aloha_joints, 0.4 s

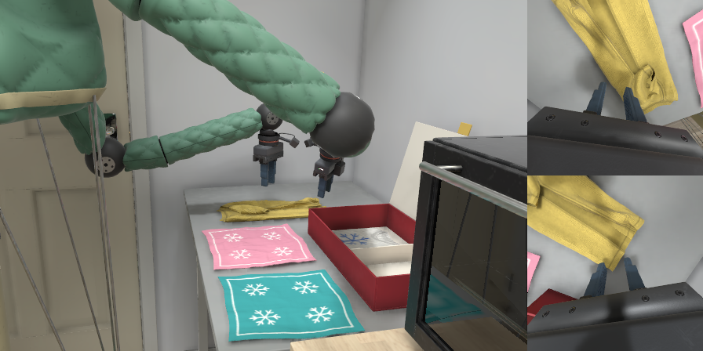R joints 46 35 -67 85 61 -64 -64, 824 -151 83, 16 27 -95, 94 26 23, 32. L joints 21 1 -27 90 10 -107 -45, 735 10 94, 1 1 -100, -96 -28 -1, 32. Torso joints 939. Base. Camera -240 -1070 506, 64 72 -26, 75 -66 1
[0.359, 0.018, -0.471, 1.564, 0.168, -1.864, -0.792, 0.29, 0.802, 0.620, -1.170, 1.482, 1.059, -1.118, -1.110, 0.29, 0.939, 0.000, 0.000, 0.000]

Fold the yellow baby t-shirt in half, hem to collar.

[0.422, 0.036, -0.469, 1.478, 0.306, -1.808, -1.002, 0.29, 0.788, 0.609, -1.145, 1.482, 1.024, -1.167, -0.886, 0.29, 0.939, 0.000, 0.000, 0.000]
